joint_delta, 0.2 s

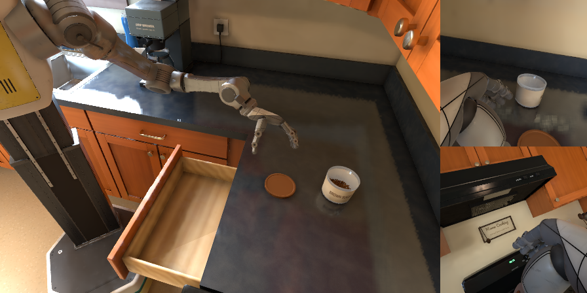R joints 38 28 -15 112 -136 44 -118, 640 18 1315, 25 91 -34, 91 -10 41, 104, tips 9 -10 133, 25 112 135, 7 113 135, -11 113 131. L joints -24 36 43 96 -126 43 -138, 414 690 1017, 66 -20 -72, -37 -92 -8, 104, tips 8 16 130, 25 -118 131, 6 -119 132, -11 -119 128. Torso joints 882. Camera 846 239 1568, -64 36 -67, 48 87 1

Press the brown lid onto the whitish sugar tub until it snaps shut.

R500500500501500500500500 L511500484473490479482500t500500500i500500500m500501500r500501500
